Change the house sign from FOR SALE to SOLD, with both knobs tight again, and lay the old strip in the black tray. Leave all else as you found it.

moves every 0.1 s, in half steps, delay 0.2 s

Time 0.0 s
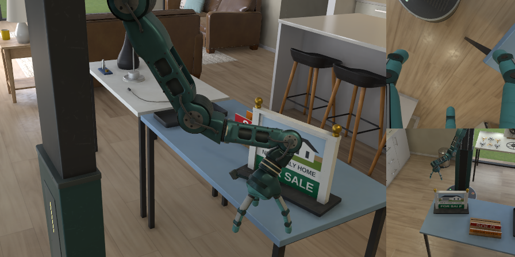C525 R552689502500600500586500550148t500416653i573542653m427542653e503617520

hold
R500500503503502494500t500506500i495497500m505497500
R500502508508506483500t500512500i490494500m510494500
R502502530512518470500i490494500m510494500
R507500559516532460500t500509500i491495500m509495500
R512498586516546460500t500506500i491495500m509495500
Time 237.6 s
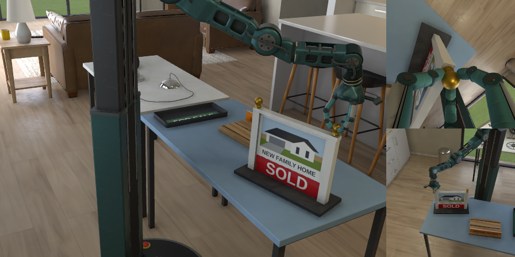C525 R624648575474596488414472458025t500480651i518510651m482511651e559579587

R499500499499528499500
hold
hold
R500500500499498501500t500515493i480488489m520489490
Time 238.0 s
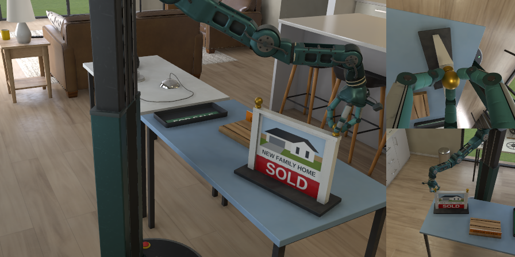C525 R624648574472596497405472488025t500480651i518510651m482511651e559580587

R500498500t500505498i493496497m507496497
R500498500500492500500t500499500i501500500m499500500
R500498500500480500500t500499500
R499498501500444500500t500498500i501501500m499501500
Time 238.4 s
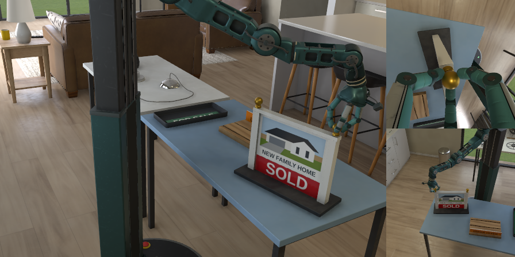C525 R624648575472596496405472485027t500478652i519511652m481511651e559579587

R497498503500406500500t500498500i502501500m499501500
R497500503500386500500t500497500i503502500m498501500
R497500503500382500500t500498499
R496498502501382499500
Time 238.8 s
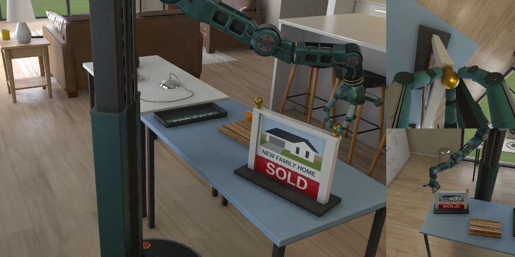C525 R624648575479596480429471435032t500475652i521512652m479512651e559579587

R496498502501382501500t500498500i502501500m498501500
R496500499501382501500t500498501m498501501
R497500500500380500500i502501501m498501501
R496500499500382500500
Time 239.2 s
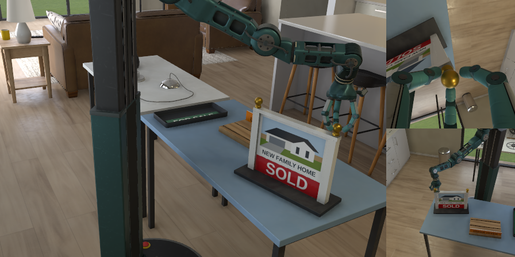C525 R623648575501596471503471404037t500473651i523513652m477513652e559578587

R496500499500382500500
R497498497500382500500t500499500
R497500497500382500500
R499498499500382500500
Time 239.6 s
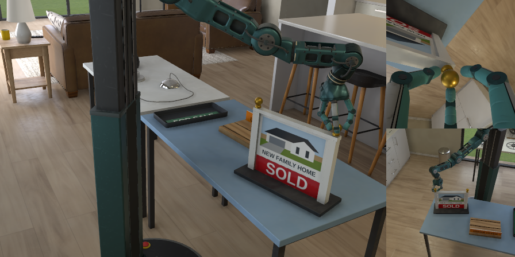C525 R623648574523596482575471441040t500472652i525514653m476514652e559579587

R499500499499382501500
R501500499499382501500
R501500499500382500500
R503500497500382500500
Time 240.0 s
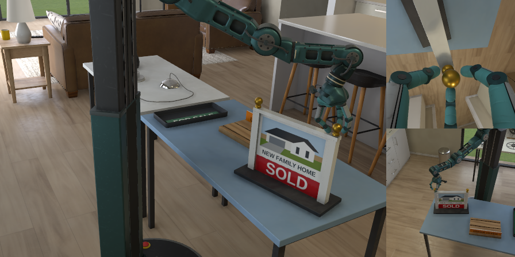C525 R623648574528596505594471518040t500471652i525514653m476514652e560578587

R501500499500382500500
R504498498500382500500
R503500500500382500500
R503500500499382499500
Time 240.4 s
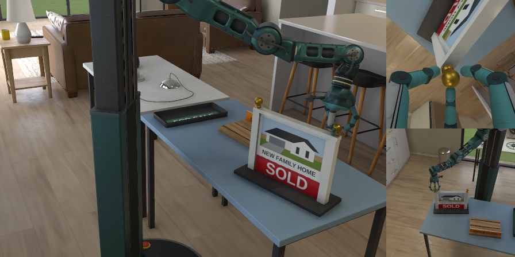C525 R623648574514596525547471583040t500471652i525514653m476514652e560578587

R503502500499382499500
R504500501500382500500
R504498501500382500500
R503500503499382499500
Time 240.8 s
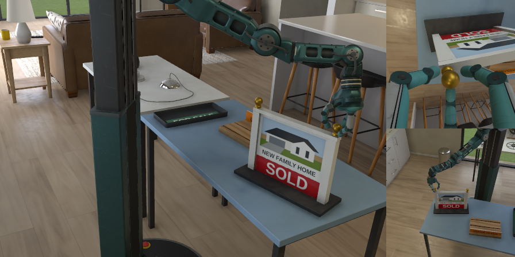C525 R624648574490596527467471590040t500471652i525514653m476514652e559579587

R503502503499390499500
R501500501499430499500
hold
hold
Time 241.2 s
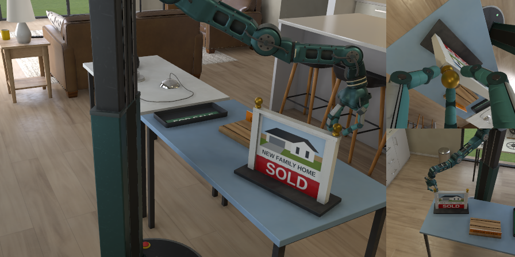C525 R624648574475596513415472545040t500471652i525514653m476514652e559580588

hold
hold
hold
R500502500t500504500i495497500m504498500
hold
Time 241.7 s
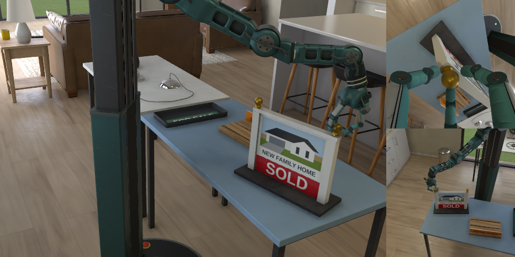C525 R624648574475596513415472544040t500471652i525514653m476514652e559580587

R500500500501502501500t500504500m504498500
R500500500501506501500t500504500i496498500m504498500
R501498499500514500500t500504500
R499500499499528499500t500501499i496498498m504498498
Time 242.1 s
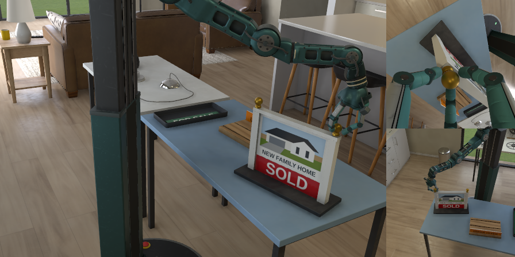C525 R624648574474596513415471545032t500475652i520512653m479512652e559579587

R499500499500564500500t500509495i485492492m514492492
R497500497500598500500t500517491i476486485m524486485
R498498496500614500500i479488487m522487487
R497496497500618500500t500522489i473484481m528484481
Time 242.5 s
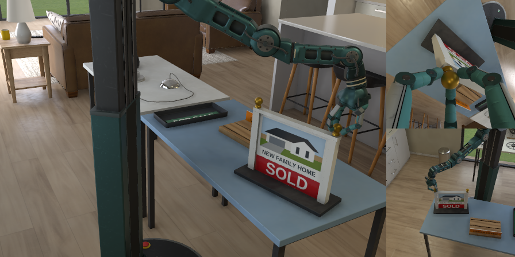C525 R623648575480596521435471571026t500477651i518510652m481511652e559579587

R497496497500618500500t500524488i470483479m530482479
R496496499499618501500
R496496499499618501500t500523488
R497496500499618501500t500522488i471483480m529483480
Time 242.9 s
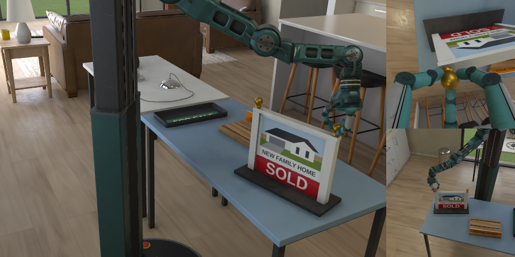C525 R623648575504596529511471595024t500479651i517510651m482510651e559580587

R497496500500618500500
R496496502500618500500t500521489i472484481m528484481
R497496503501618501500
R497496503501618501500
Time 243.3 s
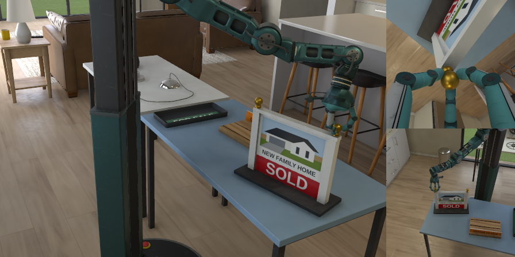C525 R623649575524596516579471554024t500479651i517510651m482510651e559579588

R499496501501618501500
R500496503503618500500
R500496503501618499500
R500496503501618499500
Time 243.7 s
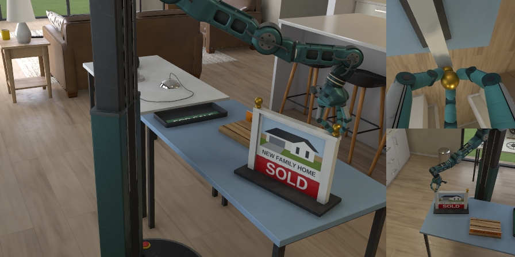C525 R624649575527596492593472475024t500479651i517510651m482510651e560577587

R501496501503620500500
R503496503503618500500i473484482m527484482
R503496503501618499500
R504496501501618499500
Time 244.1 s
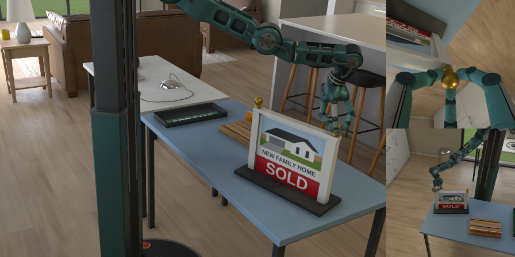C525 R624649574512596474541471414024t500479651i517510651m482510651e560577587

R503496500501620499500
R503496500500620497500
R504496498500618497500
R504496498500618497500
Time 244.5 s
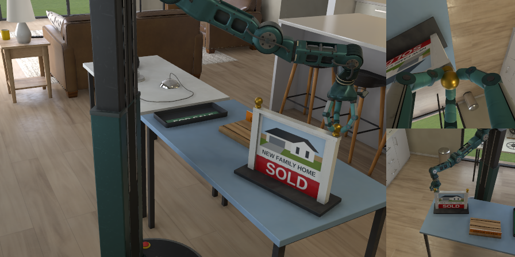C525 R623649574487596474461471412024t500479651i517510651m482510651e559579587

R503496497500618497500
R503496497500610497500
R504496498499570499500
R503496500499526499500
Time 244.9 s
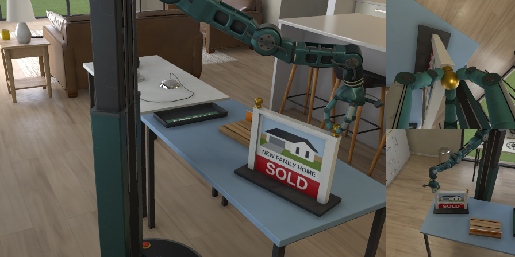C525 R623649574472596492408471472024t500479651i517510651m482510651e559580587

hold
hold
Rt500516493i479488488m521487488
Rt500506498i493495497m508495497
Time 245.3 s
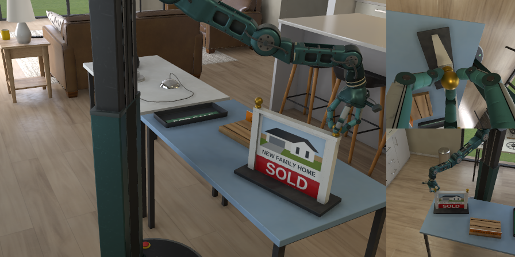C525 R623649574471596498405471492024t500479651i517510651m482510651e559580587

R503496500500494500500t500499500i501500500m499500500
R501496501500480500500t500499500
R500498503500442500500t500498499i501501499m499501499
R499498504500404500500t500498499i501501499m499501499
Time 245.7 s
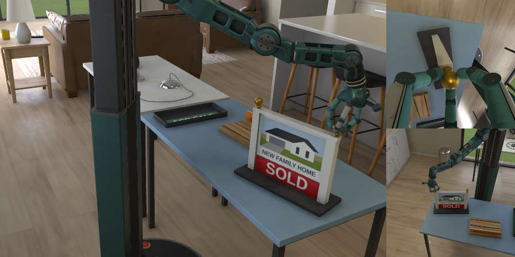C525 R624648574472596496405471486029t500477652i519511652m480512652e559579587

R497500503500386500500t500498499i502501499m498501499
R496500504503380500500t500498500
R496500502501380501500t500500501
R497500500500382500500i501501500
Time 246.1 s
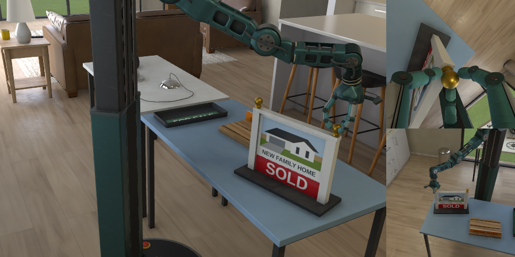C525 R623648575482596477442471424033t500474651i521512651m478513651e559579587

R496500502500380500500t500500501i503501501m498501501
R494500500501380501500t500498500
R496500499501382501500t500498500i503502501m498501501
R497500497500382500500t500498501
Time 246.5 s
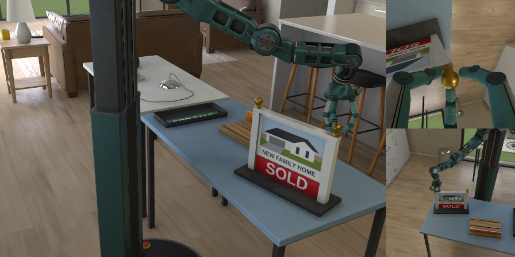C525 R623648575506596472521471407036t500474652i523513652m477513652e559579587

R496500499500382500500
R496500499500380500500t500499501
R497498497500380500500m499501500
R500500497500382500500
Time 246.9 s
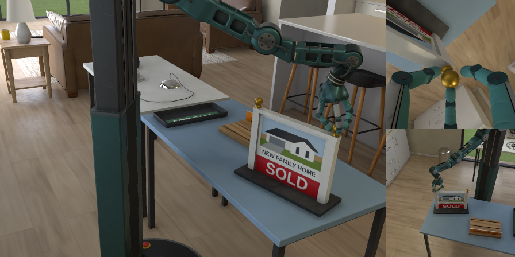C525 R623648574526596487585471456040t500472653i525514652m476514652e559579587

R500500497499382501500
R501498499499380501500
R501500499500380500500
R501500499500380500500
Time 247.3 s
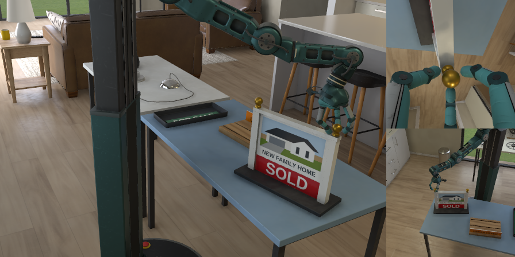C525 R623648574527596511589471536041t500472653i525514652m475514652e560578587

R501500499500380500500
R506498500500380500500
R506500500500382500500
R504500501499382499500
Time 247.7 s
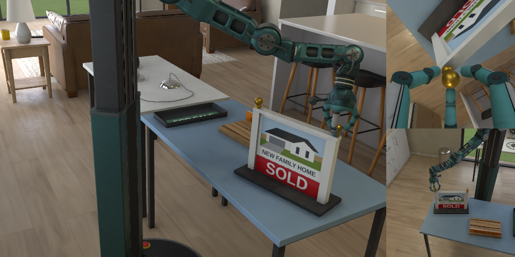C525 R623648574509596528529471591041t500472653i525514652m475514652e560578587

R503502503499382499500
R503502503500380500500
R504500501500380500500
R503498500499390499500
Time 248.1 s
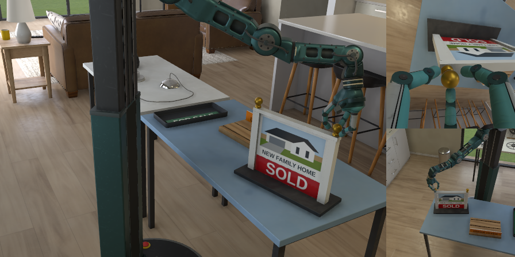C525 R624648575484596524449471581041t500472653i525514652m475514652e559579587

R501500499500430497500
hold
R499500499500496500500
hold
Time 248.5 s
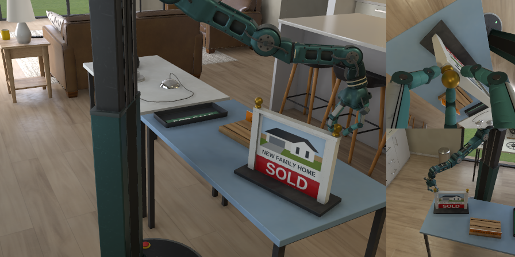C525 R624648574475596513415472544041t500472653i525514652m475514652e559580587

Rt500503500i498499501m502499501
Rt500506500i497498501m503498501
Ri496498500m504498500
R500500500500504500500t500505500i495497500m505497500
R500500500500506500500t500503499i495497498m505497498
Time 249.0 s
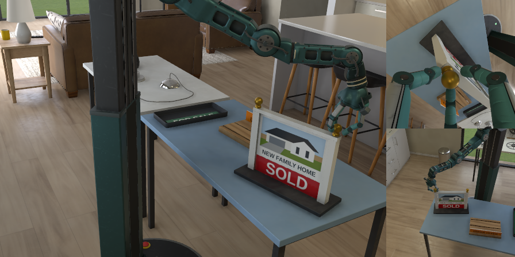C525 R624648574475596513415472544035t500475653i523513653m477513653e559580587

R500500500500514500500t500510495i487493494m513493494
R499500499500528500500t500512495i486492493m514492493
R499498499500564500500t500512494i486492492m515492492
R496498499500598500500t500515493i482489490m519489490
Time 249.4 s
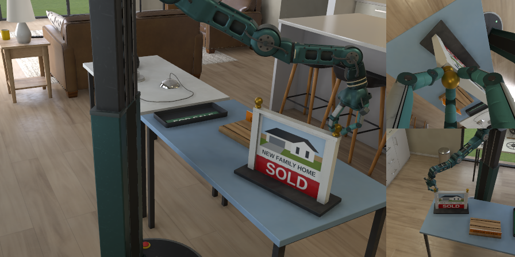C525 R624648574476596515419472551027t500479652i518511652m481511652e559580587

R496498499500616500500t500516492i481489489m519489489
R496498499500618500500m520488489
R494496500500618500500t500516492i481489489
R496496502500618500500i480488488m520488488
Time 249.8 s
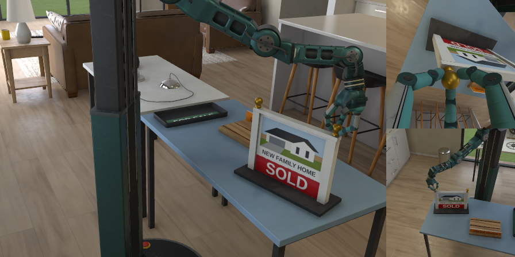C525 R623649574491596527470471591025t500479652i518510651m482511651e559580587

R496496502499618501500t500517492
R497496503499618501500
R497496503500618500500
R497496503500618500500
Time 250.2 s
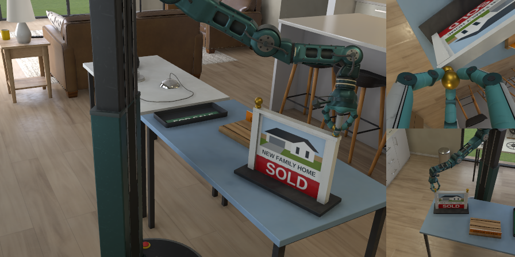C525 R623649574515596524550472582025t500479652i518510651m482511651e559579588

R499496504501618501500
R499496504501618501500
R500496503500618500500
R500496503500618500500
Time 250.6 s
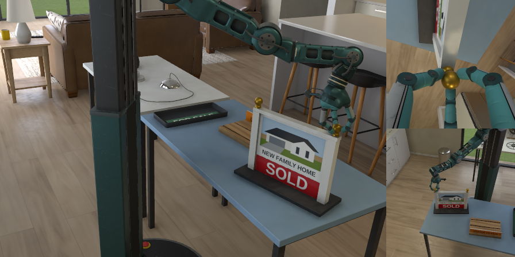C525 R623649575528596504595472515025t500479652i518510651m482511651e560578587

R502496504500618500500
R503496503500618500500
R503496503500618500500
R503496500501618499500i481488489m519488489
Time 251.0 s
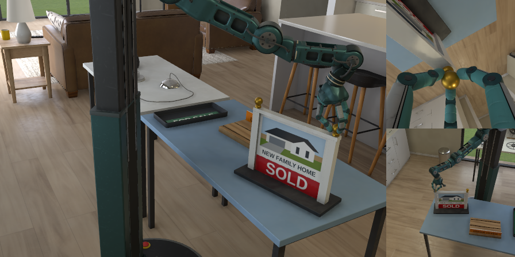C525 R623649575521596481573472438025t500479652i518510651m482511651e560577587

R503496500500618497500
R503496500499618499500
R504496498500618500500
R503496497500618500500
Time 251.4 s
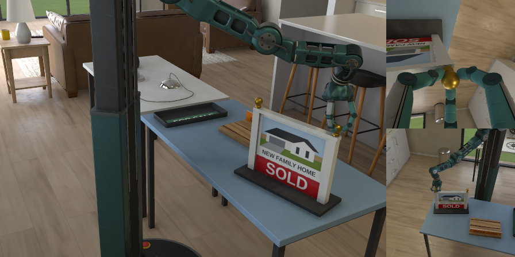C525 R624649575500596471501471404025t500479652i518510651m482511651e559579587

R503496497500618500500
R503496497499618499500
R501496496499618499500
R500496497499608499500
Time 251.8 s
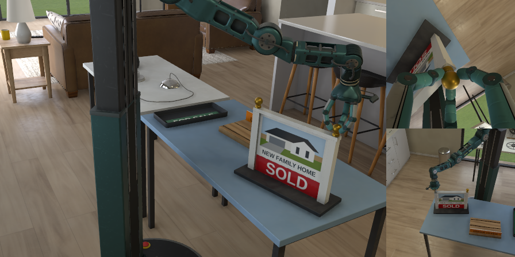C525 R624649575478596481428471437025t500479652i518510651m482511651e559578587

R501496499501570499500
Rt500516492i482488489m519488489
R500496500499504499500
hold
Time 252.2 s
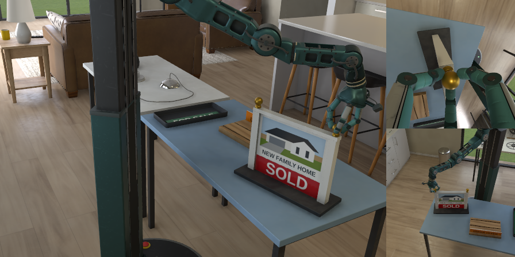C525 R624649574472596498404472492025t500480652i518510651m482511651e559579587

hold
Rt500512494i486491492m515491492
R500496500500498500500t500504498i495497498m505497498
R500496500500492500500t500499500i501500500m499500500
